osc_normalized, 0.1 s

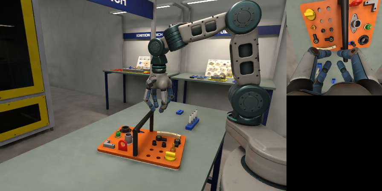R 485 -91 166, 3 -10 -100, 80 -59 8, 32, tips 0 -26 158, 25 0 158, 0 26 158, -26 0 158. Base. Camera 131 551 413, 55 -80 -26, -82 -57 1

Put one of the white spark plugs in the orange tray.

[-0.069, -0.173, 0.001, -0.023, 0.000, -0.026, 0.60, 0.000, 0.000, 0.000, 0.000, 0.000, 0.000, 0.000, 0.000, 0.000, 0.000, 0.000, 0.000, 0.000, 0.000, 0.000]
